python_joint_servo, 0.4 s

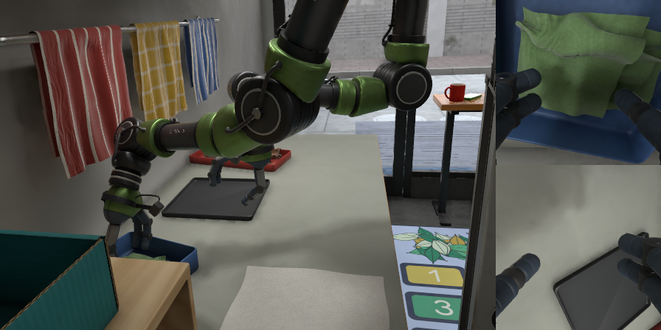R joints -33 -3 103 7 -107 34, 438 -18 139, 50 3 -87, 87 -1 50, 66, tips 0 -42 145, 12 41 146, -12 41 146. L joints -12 20 62 -38 -87 -70, 583 185 65, 9 -3 -100, -4 100 -4, 62, tips 0 40 145, 12 -39 146, -12 -39 146. Torso joints 761. Base. Camera 17 796 515, 40 -86 -33, -92 -40 -6
right.servo_j([-0.571, -0.052, 1.798, 0.123, -1.873, 0.592])
right.gripper.move(0.066)
right.move_thumb(0.000, -0.042, 0.145)
right.move_index(0.012, 0.041, 0.146)
right.move_middle(-0.012, 0.041, 0.146)
left.servo_j([-0.202, 0.340, 1.074, -0.660, -1.525, -1.226])
left.gripper.move(0.062)
left.move_thumb(0.000, 0.040, 0.145)
left.move_index(0.012, -0.039, 0.146)
left.move_middle(-0.012, -0.039, 0.146)
torso.move(0.761)
base.move(0.000, 0.000, 0.000)

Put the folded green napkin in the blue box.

right.servo_j([-0.558, -0.074, 1.821, 0.096, -1.893, 0.577])
right.move_middle(-0.012, 0.041, 0.147)
left.servo_j([-0.230, 0.361, 0.967, -0.719, -1.402, -1.223])
left.move_thumb(0.000, 0.040, 0.146)
